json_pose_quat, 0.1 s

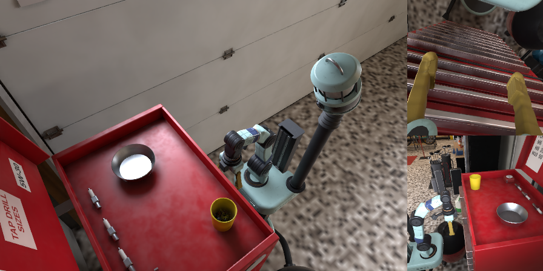R 252 10 1234, 0 0 -100, 0 100 0, 100. Camera 657 401 2181, -36 -51 -78, -81 59 0
{"arm": {"position": [0.252, 0.010, 1.234], "rotation": [0.001, -0.001, 1.000, 0.000], "gripper": 0.100}}

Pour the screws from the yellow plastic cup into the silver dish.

{}
